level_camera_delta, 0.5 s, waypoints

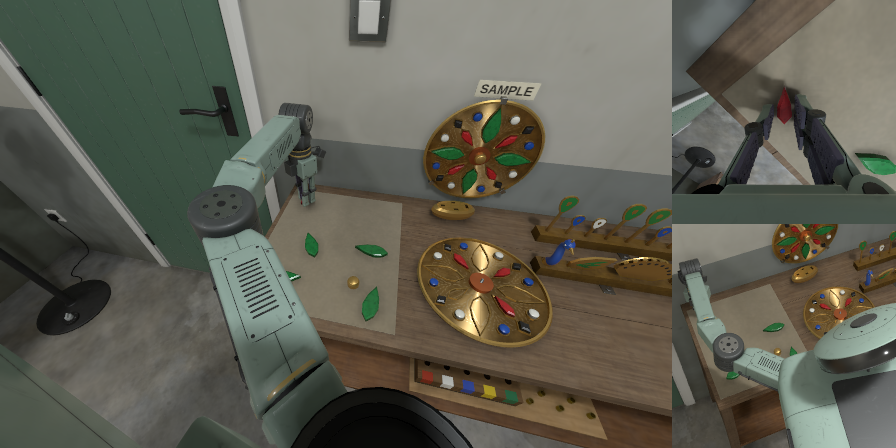R -98 500 637, 1 100 0, 67 -1 -74, 26. Base. Camera 1306, 0 70 72, 100 0 0

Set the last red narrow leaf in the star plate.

R500500500500500500485 B500500500
